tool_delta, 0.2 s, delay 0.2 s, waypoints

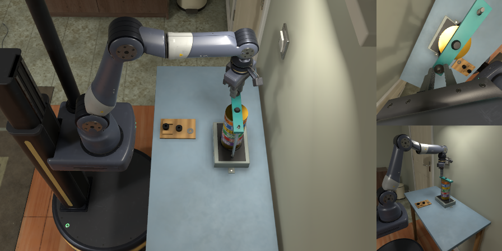R 170 1022 790, 0 100 0, -66 0 -75, 25. Base. Camera 1284, 1 84 54, 100 -1 0

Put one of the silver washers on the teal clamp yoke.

R499500503500500500491 B500500500
